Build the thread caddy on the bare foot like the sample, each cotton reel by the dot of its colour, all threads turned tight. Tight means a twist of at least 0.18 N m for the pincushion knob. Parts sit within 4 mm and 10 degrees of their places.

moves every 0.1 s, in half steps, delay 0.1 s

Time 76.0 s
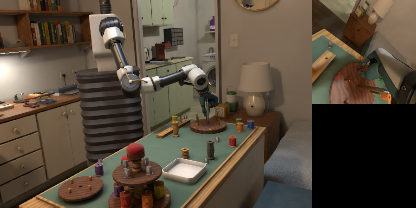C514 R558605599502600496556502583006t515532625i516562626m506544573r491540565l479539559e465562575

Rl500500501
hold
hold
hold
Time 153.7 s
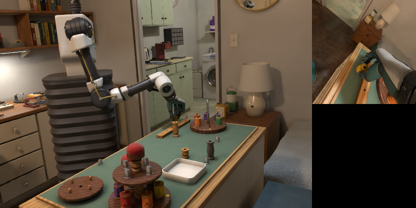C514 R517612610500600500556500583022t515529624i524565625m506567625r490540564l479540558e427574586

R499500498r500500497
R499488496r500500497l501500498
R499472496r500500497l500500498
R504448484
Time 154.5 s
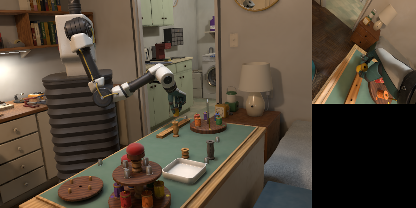C514 R520598604500600500555500583021t515529624i524565625m506567625r490541558l479540553e433571575

R545464394501496502500r500501498l500501498
R547470394500496500500
R552472396501496497500
R559474400501494497500r499502499
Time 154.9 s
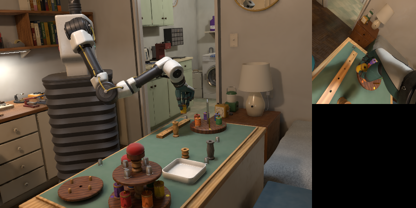C514 R529590584500600500552500585021t515529624i524565625m506567625r490541556l478541551e443561556

R567478412500494500500
R573486438500494500500
R575494464500494500500
R575504492500492500500
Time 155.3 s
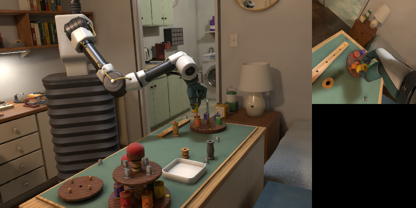C514 R543586569500600501549500587021t515529624i524565625m506567625r490543556l478541551e458551555

R569510508499492498500
R554512511497494499500
R534514508
R516510504
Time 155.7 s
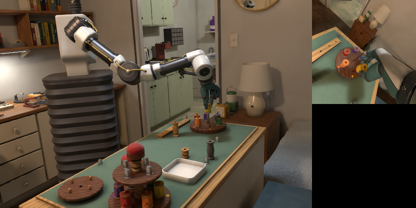C514 R556588570499600500545500589021t515529624i524565625m506567625r490543556l478541551e471541564

hold
hold
hold
hold
hold
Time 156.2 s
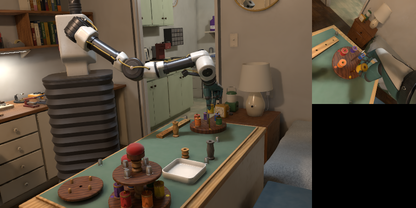C514 R557589570500600500545500589021t515529624i524565625m506567625r490543556l478541551e472541565

hold
R488514495501500497500
R481528493
R481534493501500497500t500510498m500494499
R490530495
R495530497
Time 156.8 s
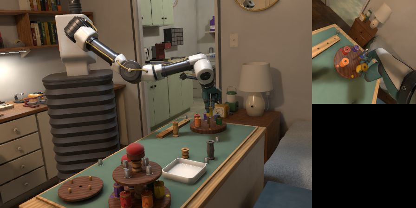C514 R555593570501600500545499589022t515529624i524565625m507567625r490543556l478541551e469544564

R497534499
R497544499
R497552499
R496548499
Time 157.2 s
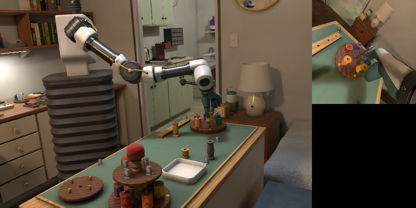C514 R555601570501600500545499589022t515529624i524564625m507567625r490543556l478541551e470543566

R496534499t500508498i500496499m499496498
Rt500503500i500499500m500499500
Rt500499500i500501500m500501500
Rt500497500i500503500m501503500
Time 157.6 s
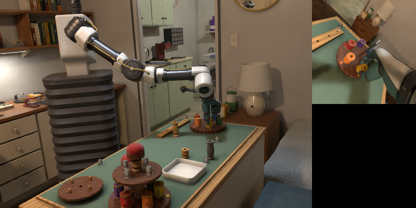C514 R555606570501600500545499589023t515528625i524565625m506567625r490543556l478541551e471542567

Rt500495500i500505500m500505500
Rt500493500i500507500m500506500r500498504l500500503
Rt500495500i500505500m500503500r500499504l500499503
Rm500501500r500498507l501498506
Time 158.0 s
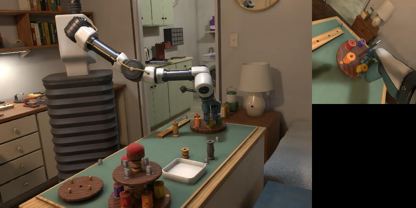C514 R555606570501600500545499589034t514522625i524571625m507573626r490542558l478541552e471542567

Rr500500504l500499504
Rt501500500r500500504l500500503
Rr500500502l500500502
Rr500500502
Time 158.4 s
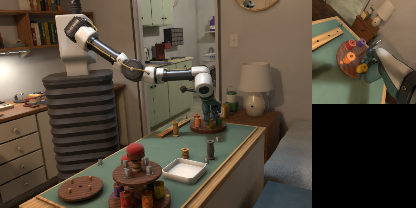C514 R555606570501600500545499589036t515521625i524572625m507573625r490541564l478540558e471542567

hold
Rr500500501l501500501
R497496499r500499501
R497484499
R496470495t500499500i500501500m500501500r500499501l500499501
R491456492
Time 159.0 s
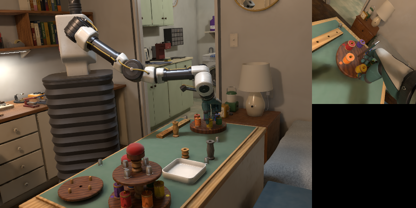C514 R555603570501600500545499589036t515521625i524572625m507573625r490540566l479539559e470543566

R486454481500502500500
R478462469500506500500
R464474459500508500500
R447484458501510502500
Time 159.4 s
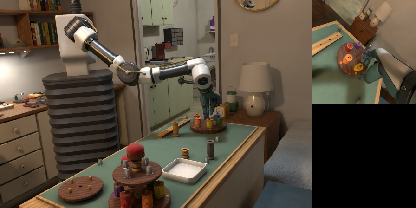C514 R552595565502600500548500588038t515520625i524573625m507574626r490540566l478539560e464547560

R427492466503508501500
R408494480503508501500
R395496493501508502500
R392496502501506502500
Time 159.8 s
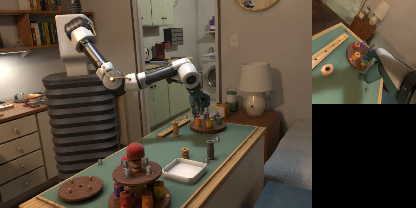C514 R536593561501600500553500585038t515520625i524573625m507574626r490540566l478539560e445554545

R399498506501506502500
R411500504
R432504504503504501500
R453508502
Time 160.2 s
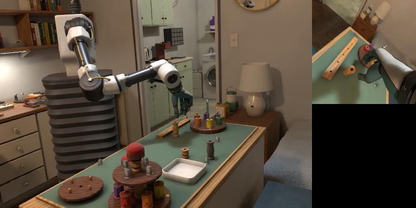C514 R518593562500600500555500583038t515520625i524573625m507574626r490540566l478539560e427551532

R473508500
R487506498500500500500
hold
R497502497
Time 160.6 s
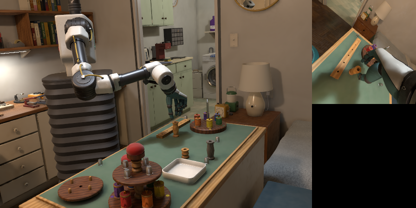C514 R515594563500600500556500583038t515520625i524573625m507574626r490540566l478539560e424549529

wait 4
R497518497
R495534497
R495546497
R495544497t500506500i500496500m500494500
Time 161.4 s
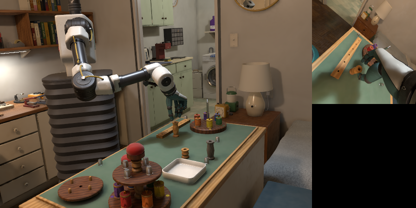C514 R515598563500600500556500583038t515520625i524573625m507574626r490540566l478539560e423552532

R497536499
R497526499i500496500
R499516498t500505500i500496500m500494500
Rt500505500i500496500m500494500
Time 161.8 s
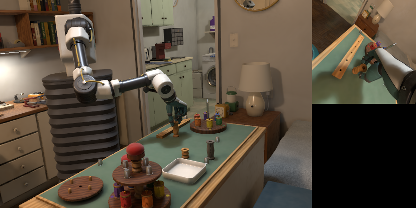C514 R515604563500600500556500583027t515526625i524569625m507568626r490540566l478539560e423555535

R497502497t500505500i500496500m500494500
Rt500500499i500496500m500500499
Ri500496500
Rt500500499i500495500
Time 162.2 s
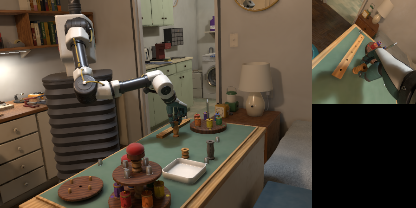C514 R515604563500600500556500583024t515526625i524565625m507566626r490540566l478539560e423555535

Rt500506499i499500500m499496499
Rt501512498i499498499m499494499r500500498l501501498
Ri499499499r500500497
R499492498i499496499m500494498l501501497
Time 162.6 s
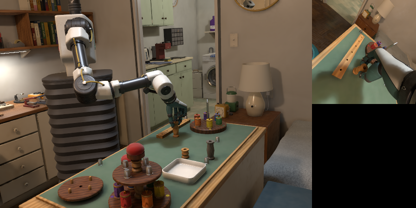C514 R515604563500600500556500583022t515528624i524564625m506565626r490540565l479539559e423555535

R499480498t500510498m500493498r500500497l501500497
R509466501500504500500r500500497
R519456507500510500500l500500498
R534440517500518500500t500511497r500500497l500500498
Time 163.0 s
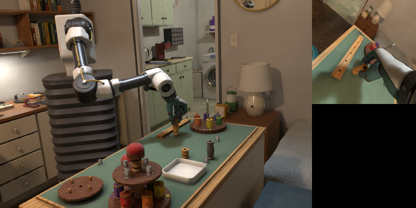C514 R516600563500600500557500582021t515528625i523563625m506565626r490540561l479540556e425553534

R548426525500522500500
R558418530500526500500m500493497r500501497l500501498
R562414533500530500500
R567416534500532500500
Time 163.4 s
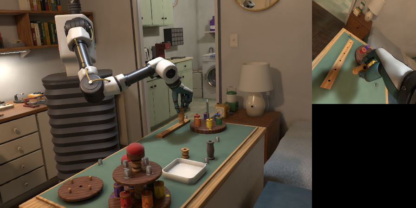C514 R526585569500600500569500572021t515528624i523564625m506565626r490540558l478540553e435556541

R570418537500534500500r500501498l500501498
R575426540500534500500
R578432541499536498500i500496498r500501499
R573444538499534498500t500513497i500495498m500492497r500502499
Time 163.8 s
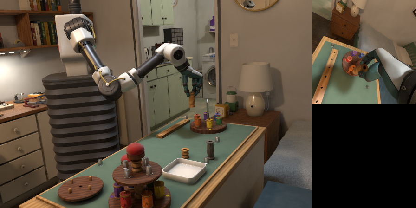C514 R540569577499600500584500555021t515528624i523563625m506565626r490541556l478541551e452557560

R565456534499532498500t500514496
R554474527500526500500m500491497
R544488522500522500500
R529504512499514498500r499500500
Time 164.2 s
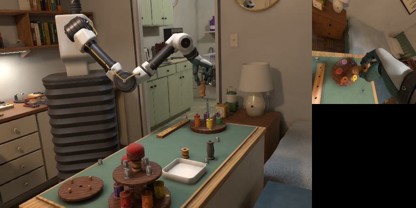C514 R553561584499600501593500537021t515528624i524563625m507565626r490543556l478541551e463553575

R514514506499508498500
R504516499
hold
hold
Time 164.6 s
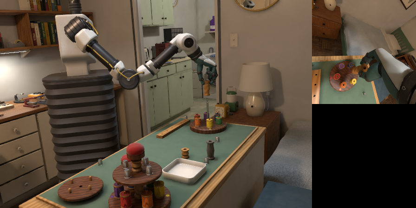C514 R556563585500600500595500532021t515528624i524563625m507565626r490543556l478541551e464553578

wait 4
R497502497
R497506497
R497510497497500499500
R497512497
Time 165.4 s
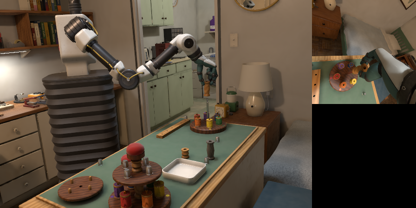C514 R556563585500600500595500532021t515528624i524563625m507565626r490543556l478541551e463554578

R497512497m499490496
R497512497499500498500
R497512497
R497510497
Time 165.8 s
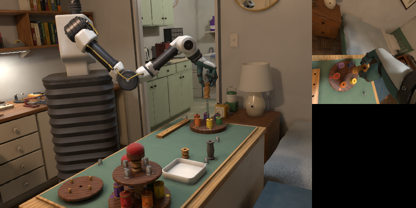C514 R556566585501600499595500532020t515528624i524563625m506565626r490543556l478541551e462555578

R497508497
R497510497
R497510497
R497512497
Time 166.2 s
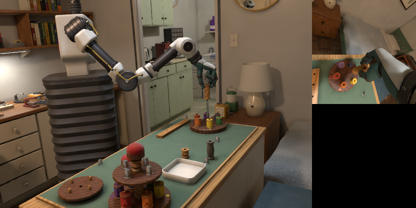C514 R556567585501600499595499532020t515528624i524563625m506565626r490543556l478541551e461555578

R497512497
R497514497
R497514499
R497514499
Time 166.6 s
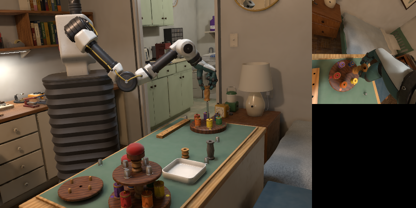C514 R556569585501600499595499532020t515528624i524563625m506565626r490543556l478541551e461556578

R499514496
R499514496
R499514496
R497512497
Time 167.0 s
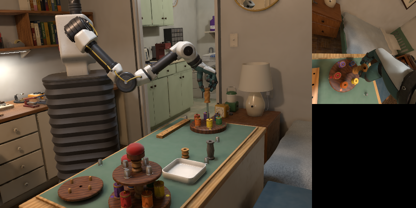C514 R556572585501600499595499532020t515528624i524563625m506565626r490543556l478541551e460557578

R497510497
hold
hold
hold
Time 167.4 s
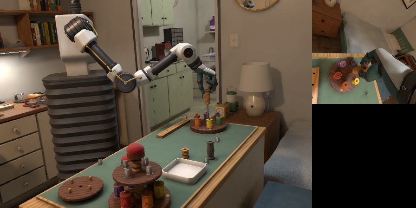C514 R556573585501600499595499532020t515528624i524563625m506565626r490543556l478541551e459557578

R497518497
R497536497
R497558497
R499566496
R497574497t499513496m500489495
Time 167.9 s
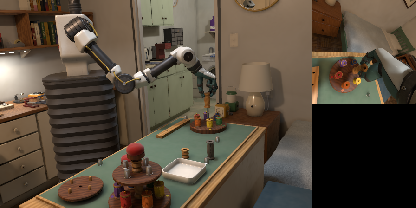C514 R556580585501600499595499532020t515528624i524563625m506565625r490543556l478541551e457559579

R497572497
R497566499
R497558497
R497542497t500510498i499499500m499493497
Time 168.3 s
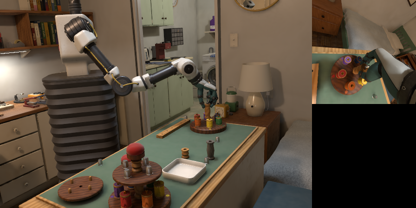C514 R556594585501600499595499532021t515528624i524562625m507564625r490543556l478541551e454561580

R497528497
R497516497
hold
hold
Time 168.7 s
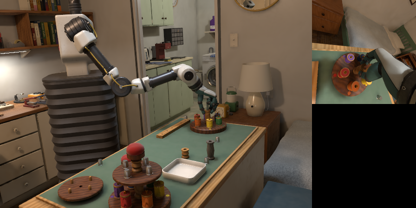C514 R556599585501600499595499532021t515528624i523563625m506565625r490543556l478541551e454562580

Rt500507499m500494498
Rt500502500i500499500m500498500
Rt500499500i500501500m500501500
Rt500497500i500503500m500503500
Rt500495500i500506500m500505500
Rt500492500i500509500m500508500r500498504l500500503
R499500498t500495500i500507500m500506500r500499504l500499503
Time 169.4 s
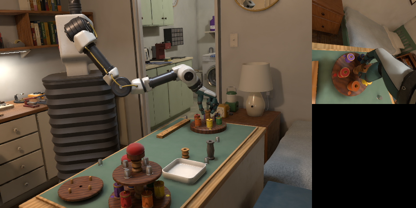C514 R556599585501600498595499532032t515523625i523569625m506570625r490542557l478541552e453562580

Rm500503500r500498507l501498506
hold
Rr500500504l500500503
Rr500500502l500500502
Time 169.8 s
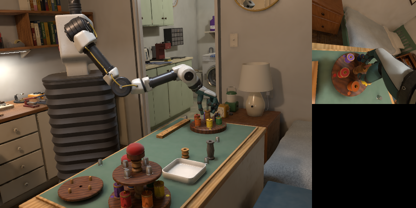C514 R556599585501600498595499532039t515520625i523573625m506574625r490541564l478540557e454562580

Rr500500502
Rl501499502
Rr500500502
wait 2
R497488497
R497470497
R499442496
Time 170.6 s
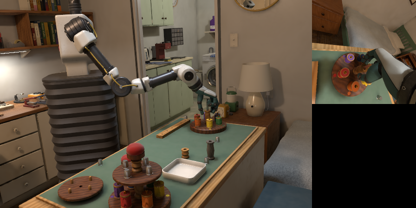C514 R556597585501600499595499532039t515520625i523573625m506573625r490541566l479539560e454562580

R497426499
R499420498
R497434497t500496500i500504500m500504500
R497452490499502503500
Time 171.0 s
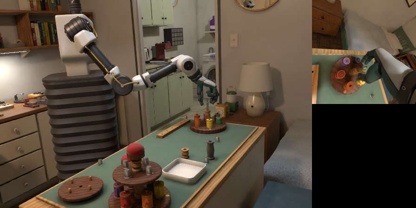C514 R556583585501600499595499532039t515520625i523573625m506574625r490541566l479539560e457559579

R499470482500504506500i500504500
R500486465498510513500
R499494448498514520500
R497502444496516522500
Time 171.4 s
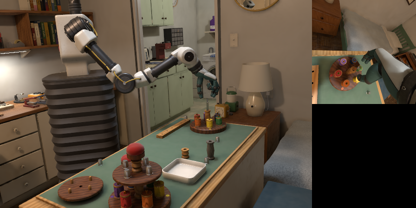C514 R556578581496600497596505528046t515516625i523578625m506577625r490541566l479539560e461556577

R498506446496514520500
R498512459496510516500
R497512470497508511500
hold
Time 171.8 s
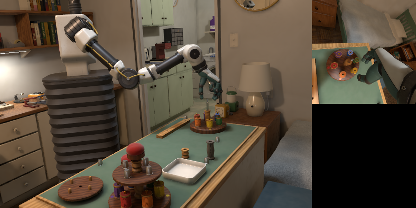C514 R556579572483598496596518519047t515516625i523578625m506577625r490541566l479539560e465551574

hold
R497502497
hold
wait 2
R497502499
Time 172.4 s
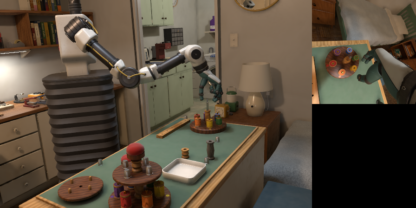C514 R555579571481598496596519518047t515516625i523578625m506577625r490541566l479539560e465551574

R499502498
hold
R499502498
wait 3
B500499498
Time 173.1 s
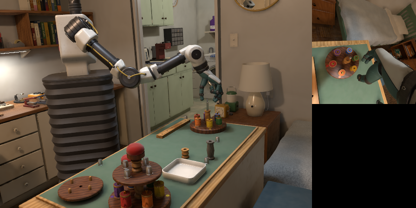C514 R556579571481598496596519518047t515516625i523578625m506577625r490541566l479539560e465551574

B499496490
R497502497 B496492477
B494487464
B491482453
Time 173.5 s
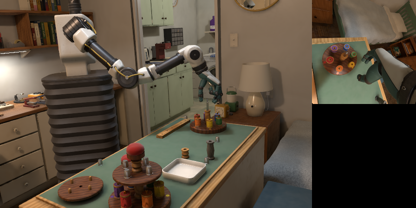C514 R551579559481598497597519512047t515516625i523578625m506577625r490541566l479539560e461551567

B489478444
B488475434
B488474427
R501500506500500500500 B487474422
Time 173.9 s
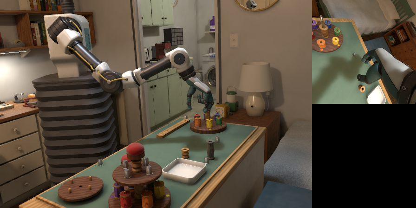C514 R531580521481598501598519495047t515516625i523578625m506577625r490541566l479539560e446551548

B486473418
B486473418
R497500502 B485471418
B485472421
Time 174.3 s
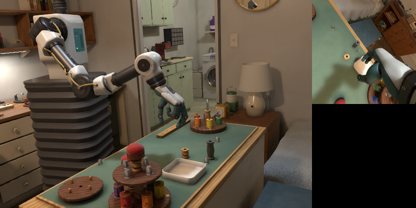C514 R498580481481598505594519472047t515516625i523578625m506577625r490541566l479539560e420551527

B487474427
B489476434
B490479443
B492483453
